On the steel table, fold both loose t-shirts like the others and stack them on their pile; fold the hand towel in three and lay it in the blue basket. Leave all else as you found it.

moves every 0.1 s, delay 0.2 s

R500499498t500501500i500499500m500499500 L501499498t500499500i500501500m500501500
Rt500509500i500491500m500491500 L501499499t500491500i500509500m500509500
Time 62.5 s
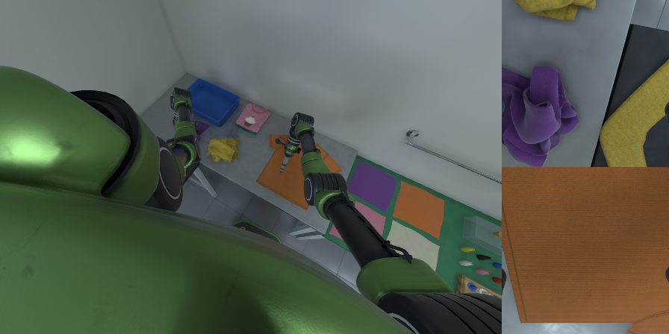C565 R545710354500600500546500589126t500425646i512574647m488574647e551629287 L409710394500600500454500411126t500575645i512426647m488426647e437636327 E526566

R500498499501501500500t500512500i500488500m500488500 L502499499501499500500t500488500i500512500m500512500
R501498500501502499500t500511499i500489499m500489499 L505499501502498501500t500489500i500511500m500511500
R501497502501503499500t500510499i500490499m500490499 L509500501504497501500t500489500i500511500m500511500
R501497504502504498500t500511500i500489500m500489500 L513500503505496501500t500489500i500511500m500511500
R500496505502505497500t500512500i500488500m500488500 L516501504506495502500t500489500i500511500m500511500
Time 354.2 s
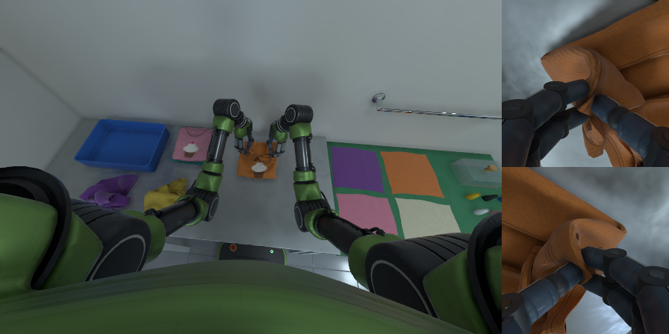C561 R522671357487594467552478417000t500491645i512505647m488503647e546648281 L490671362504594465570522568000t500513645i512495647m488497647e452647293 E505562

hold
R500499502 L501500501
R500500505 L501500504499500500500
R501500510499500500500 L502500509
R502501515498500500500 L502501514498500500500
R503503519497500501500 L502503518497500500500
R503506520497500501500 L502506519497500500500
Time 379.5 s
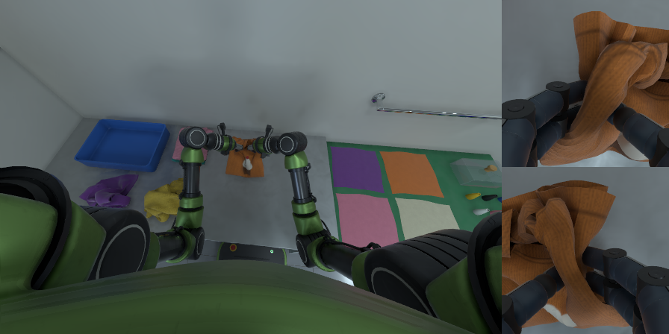C561 R505664357487591540598518489005t500482646i512504647m488504647e546655258 L476664359519591537598482494003t500517645i512497646m488496647e441656264 E505562

R485475501507500499500 L485475501507498499500
R481473501508500500500 L481473501508498499500
R476473501509500500500 L476473501509498498500
R472475501510500500500 L471475502510498498500
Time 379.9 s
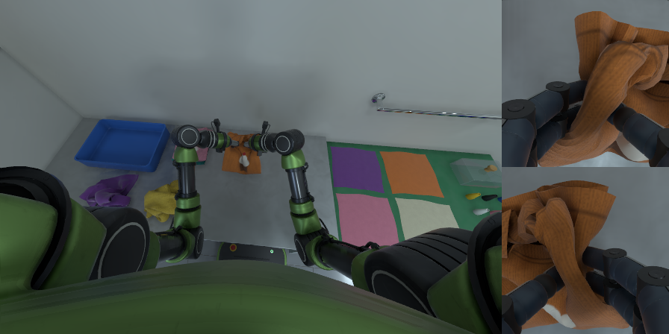C561 R501656358488588547598518491005t500482646i512504647m488504647e545655259 L471656360520588544598481494003t500517645i512497646m488496647e441656264 E505562

R467479502510500500500 L467480502509498499500
R464484502508500500500 L463484502507497499500
R459488503506500500500 L458489503505497500500
R454491503505500500500 L453491503504497500500
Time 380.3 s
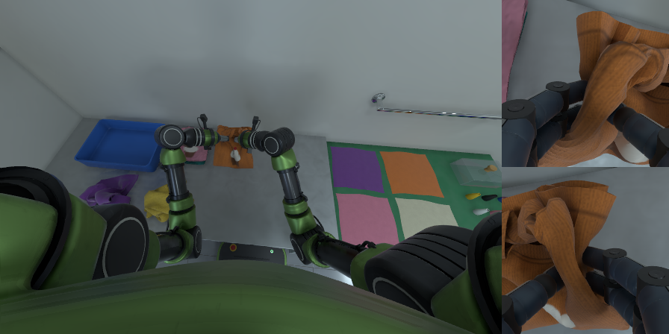C561 R492649359489583555598518492005t500482646i512504647m488504647e543655261 L462649362520583552598479494003t500517645i512497646m488496647e440657263 E505562

R449492503504499500500 L448493504504497500500
R447493502504499500500 L446493503504497500500
R447494502504499500500 L445495503504498500500
R448496502504500500500 L447496503503498500500
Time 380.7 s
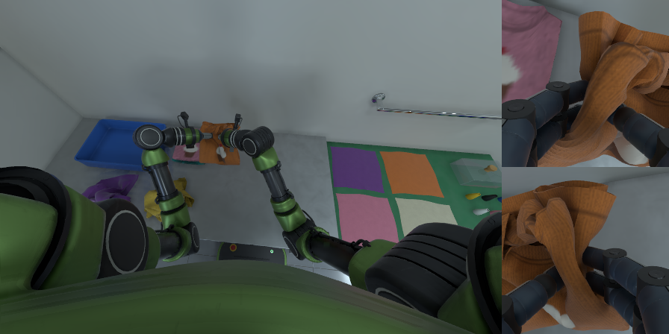C561 R473646361489579560598518494005t500482646i512504647m488504647e535652266 L443646364519579558598479497003t500517645i512497646m488496647e437656266 E505562

R451498502 L450497503502497500500
R454500502502500500500 L454499503501497500500
R457502502 L457502503
R460504503 L460505502500498500500
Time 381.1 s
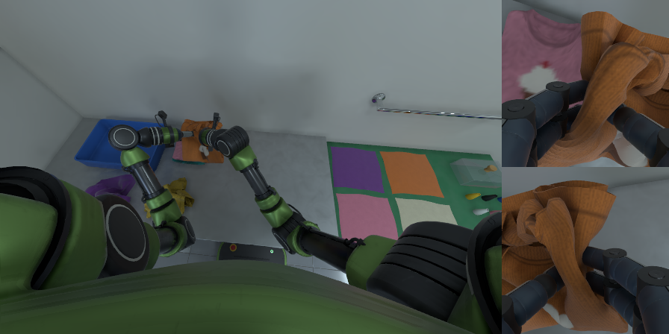C561 R458645363490578562598517494005t500482646i512504647m488504647e528650269 L427645365518577561598478498003t500517645i512497646m488496647e433655269 E505562

R464506502501500501500 L464507502500498500500
R468508502 L468508502
R473509501 L473508502500498501500
R478508501 L478508501
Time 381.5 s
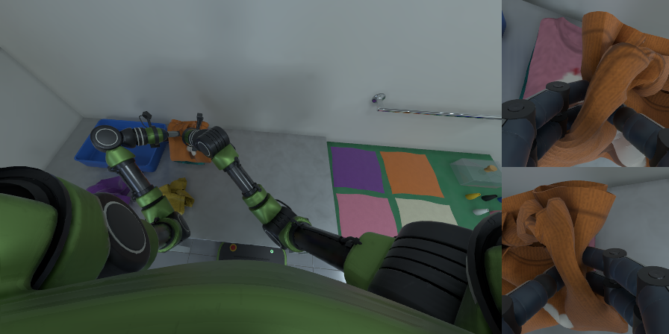C561 R443647364490577563598517494005t500482646i512504647m488504647e520646273 L412648367517577561597478501003t500517645i512497646m488496647e427654273 E505562

R483507500 L483507501
R487505500 L486505500500499500500
R491503500 L491503500
R494502500 L494502500500499500500
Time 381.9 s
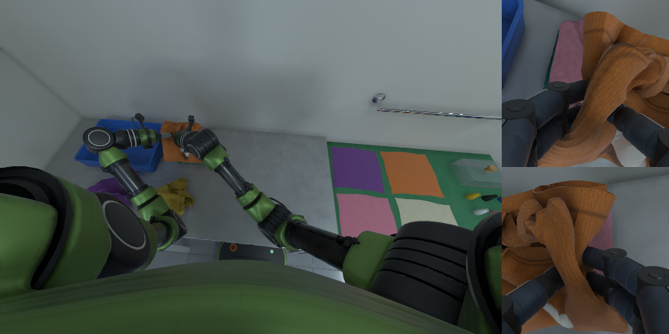C561 R436650365490577563598518494005t500482646i512504647m488504647e516644274 L405650368516577561598478502003t500517645i512497646m488496647e425653274 E505562

hold
hold
hold
hold
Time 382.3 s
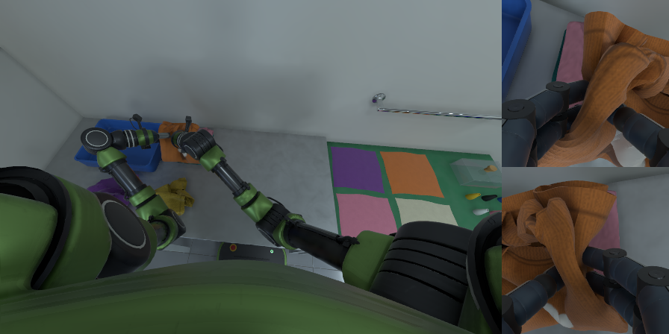C561 R434651366490577563598518494005t500482646i512504647m488504647e515644274 L403651368516578561598478503003t500517645i512497646m488496647e424653274 E505562

hold
hold
R502499498 L502499498
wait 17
R502500500 L501500500
R502502501 L502502501
R503505502499500500500 L503505502499501500500
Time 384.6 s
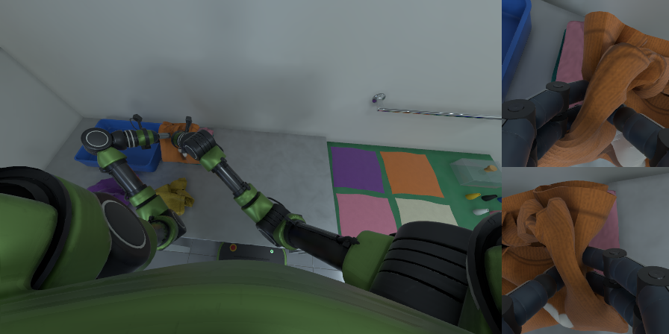C561 R434651365490577563598518494005t500482646i512504647m488504647e516644274 L404651368516578561598478503003t500517645i512497646m488496647e425653274 E505562

R504508504 L504507504
R506511507498500500500 L505511507498501500500
R506515510497500500500 L506514510498501500500
R506518513496500501500 L506518513497502500500
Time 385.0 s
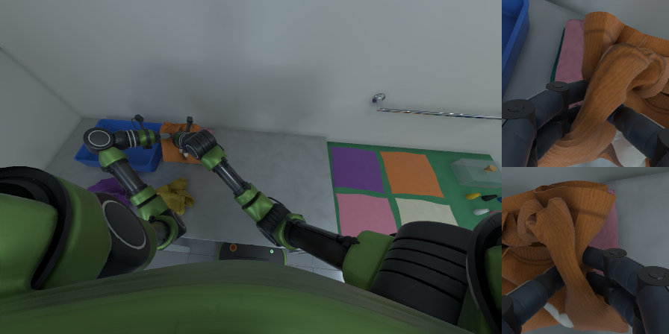C561 R435653367490577562598518494005t500482646i512504647m488504647e516644274 L404653369516578560598478502003t500517645i512497646m488496647e425653274 E505562

R505520516495500501500 L505520516496502500500
R504521521494500501500 L504521520494502501500
R503521524493499501500 L503521524493503501500
R503521527492500501500 L502521527492503501500
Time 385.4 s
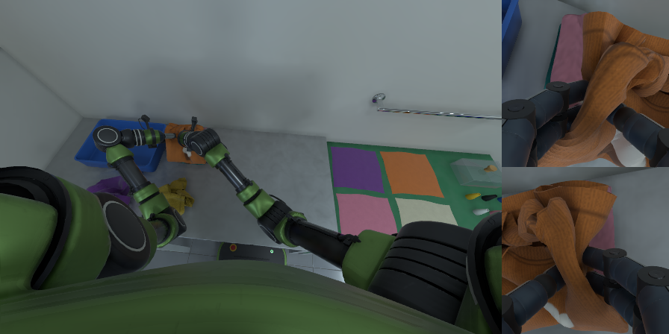C561 R437660372490580558598518493005t500482646i512504647m488504647e517642278 L406660374517581556598478501003t500517645i512497646m488496647e424652278 E505562

R503521528492500500500 L502521528492503501500
R503520527491500500500 L502520527492503502500
R502520525491500501500 L502520525491503502500
R502519523490500501500 L502519522491503502500
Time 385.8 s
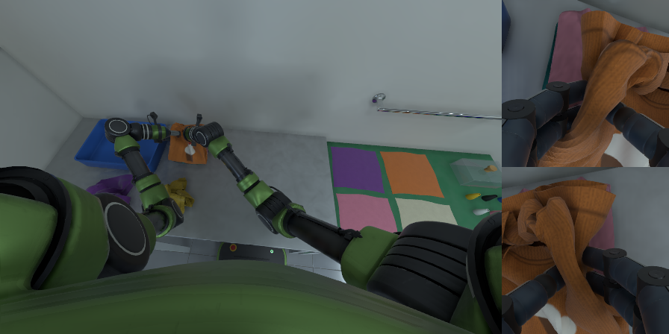C561 R438668381489586551598517492005t500482646i512504647m488504647e515637286 L407668383518586548598479500003t500517645i512497646m488496647e421648287 E505562

R501519520490500500500 L501518520490503502500
R502517518490500500500 L501517518491502502500
R501515515491500500500 L501515516492502502500
R502512512493500500500 L501512512493502502500
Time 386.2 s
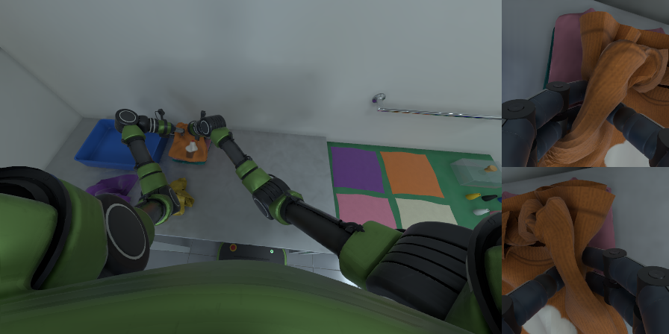C561 R438675389489591540598517489005t500482646i512504647m488504647e512629295 L407675391518591537598482498003t500517645i512497646m488496647e419643296 E505562

R501509508494500500500 L501508509495502501500
R501506505 L501506505496501501500
R501503503497500501500 L501504503
Rt500521491
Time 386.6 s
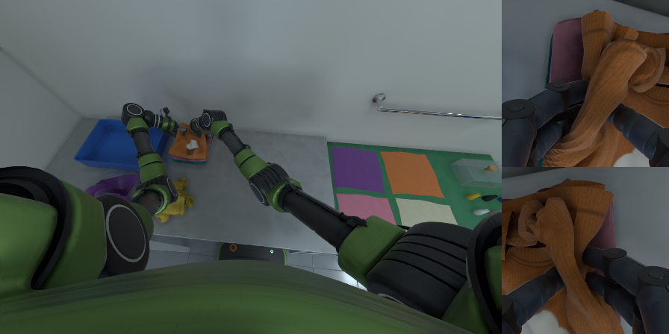C561 R438680392489594532598516488005t500482646i512505647m488504647e510623300 L407679395517594530599483497003t500517645i512497646m488496647e418640301 E505562

hold
hold
hold
hold
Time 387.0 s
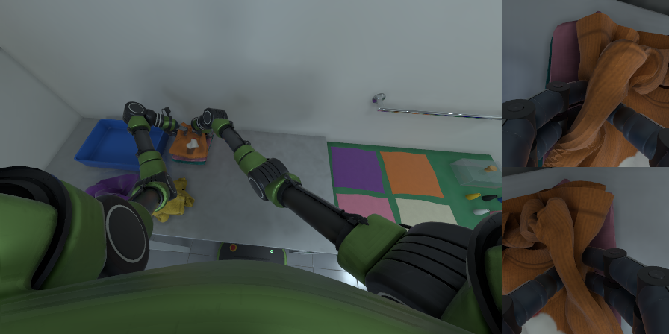C561 R438681394488595530598516488005t500482646i512505647m488504647e510620303 L407681396516595528599484497003t500517645i512497646m488496647e418639303 E505562

hold
R501499499500501499500t500520491i500486493m500484492 L500499499t500481492i500513493m500515493
R502499499t500512494i500496496m500494495 L500499499500500501500t500488495i500503496m500504496
Rt500500498i500510499m500510498 L499499499t500500499i500488500m500489499
R504499498500500499500t500493500i500518500m500518499 L499499499499500502500t500507501i500481501m500481500
R506499498499501498500t500492501i500517500m500518500 L497499500499499502500t500510501i500481501m500481500
R507499499499501497500t500493502m500513501 L495499500499499503500t500509501i500488500m500488500
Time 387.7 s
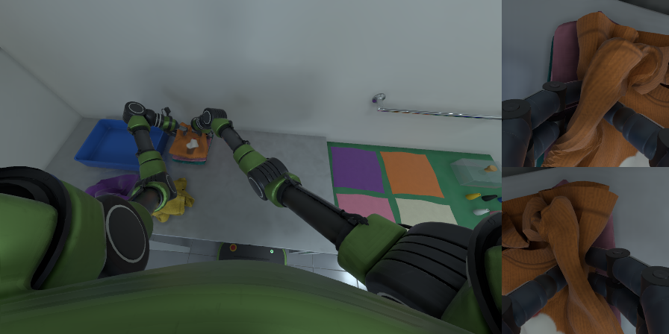C561 R439681394489595530598515487011t500482644i512511646m488510646e509620303 L407681396516595528599484497009t500516644i512490646m488490646e418639303 E505562

R508499499499501497500t500497501i500504501m500505501 L494499500500499503500t500504500i500496500m500496500
R510498499499501497500i500501500m500501500 L492498500500499504500t500501500
R512498499499501496500t500501500i500499500 L490498500499498504500t500499500
R514498499499501495500 L488497501499498504500
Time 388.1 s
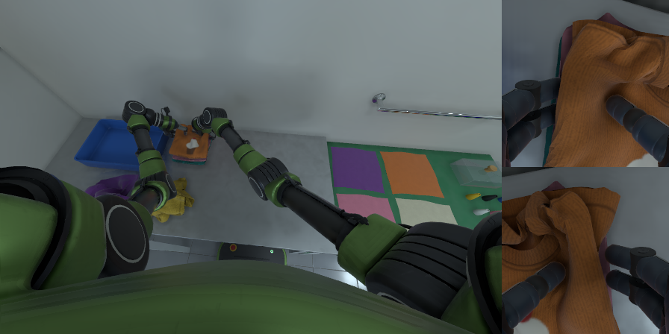C561 R441681393492596528598512486032t500475646i512524647m488524647e510620303 L405681396512596527599487499033t500526645i512476647m488476646e417638303 E505562

R515497499499501495500 L486497502499498505500t500498500
R517497499499501496500 L485496502500498505500
R517496499499501496500 L485496502500498504500
R515497500499501497500t500501499 L487497501500498503500t500498500
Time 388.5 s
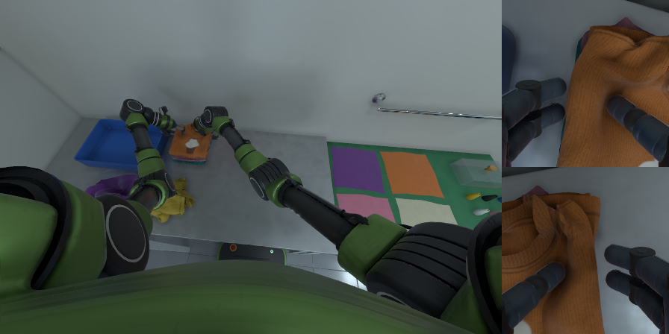C561 R445680393498596527599507485032t500475646i512524646m488524646e511621302 L401680397507596526600492501032t500526646i512476647m488476646e416637305 E505562

R512497500499501497500t500502499 L489497501500499503500t500496499
R509498500 L493498500
L497498500
hold
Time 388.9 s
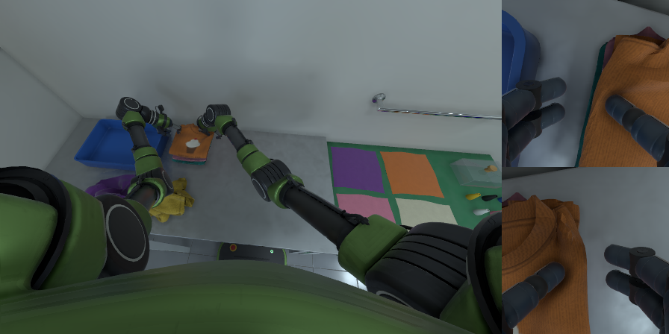C561 R450680394502597526599503483032t500475645i512524646m488524646e512622302 L396680398503596526600496503030t500524645i512476647m488476646e415636306 E505562

hold
L501498499500499500500t500499500
hold
Rt500502499
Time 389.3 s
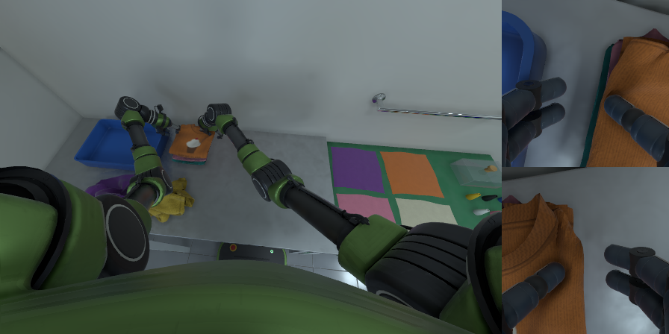C561 R451679394502597526599502483032t500475645i512524646m488524646e512622302 L395679398503597526600497503030t500524645i512476647m488476646e415636306 E505562

Lt500499500
Rt500503500
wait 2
R501497498 L501497499
R501495498 L501495499
R502491498 L501491499t500499499
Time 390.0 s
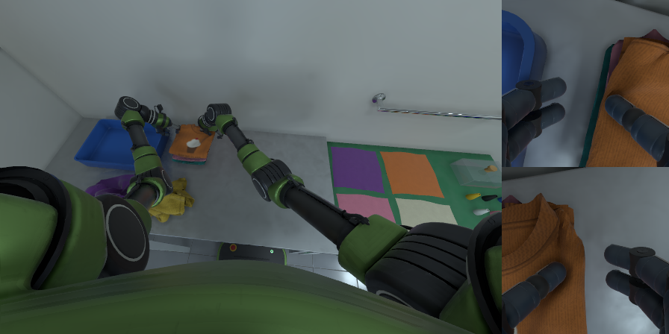C561 R450679394502597526599502483031t500476646i512524646m488524646e512622302 L395679398503597526600497503031t500525646i512476647m488476646e415636306 E505562

R502487498 L501487498
R503482497 L500482498
R503478497t500501499 L500478497
R505476495501500500500 L501475495501499500500
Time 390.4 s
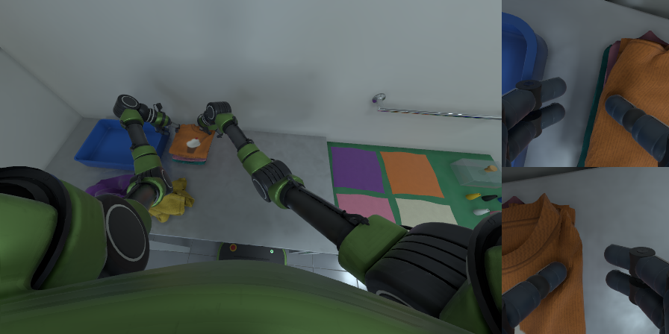C561 R451676393502597526599502483030t500476646i512524646m488524646e512623302 L396677398503597526600497503031t500525645i512476647m488476646e415636306 E505562

R506475494502500499500 L502475494502499499500
R509476490504499499500t500501500 L507476491504497498500t500498500
R511476485505498499500 L512476489506496498500t500500501
R515478479506498498500t500499500 L518478486507495498500
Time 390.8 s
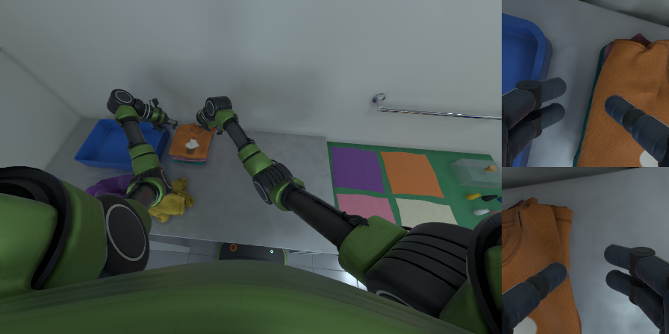C561 R452669392502596527599502483030t500476645i512523646m488524646e513625301 L396669397503596528600496504031t500524645i512476647m488476646e414636306 E505562

R518478474506498498500t500499500 L524478483507495497500t500501500
R522479469506498498500 L531480481507495497500
R525481466506498498500 L536481479507495497500
R526483464506498498500 L539483477507495497500
